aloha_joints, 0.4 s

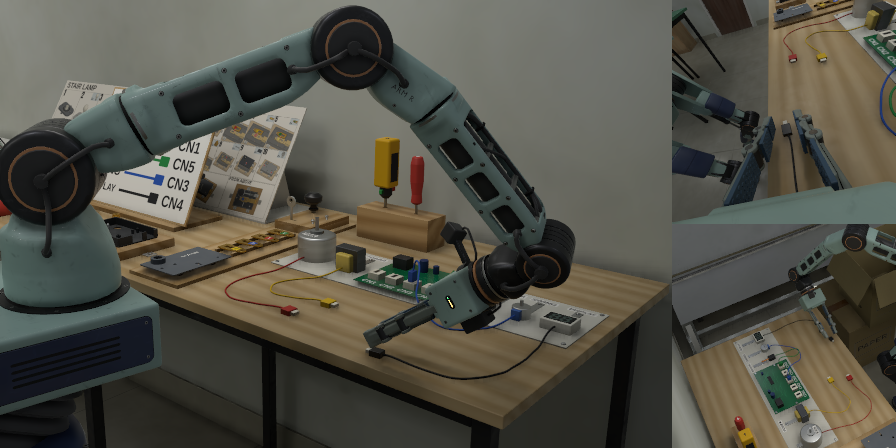R joints 32 62 -3 78 35 88 23, 456 -106 45, -21 79 -58, 96 26 1, 32. Torso joints 343. Base. Camera -273 -865 496, 62 74 -27, 77 -64 1
[0.562, 1.090, -0.049, 1.360, 0.602, 1.534, 0.401, 0.24, 0.343, 0.000, 0.000, 0.000]

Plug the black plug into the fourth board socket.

[0.559, 1.134, -0.048, 1.321, 0.589, 1.542, 0.392, 0.20, 0.343, 0.000, 0.000, 0.000]
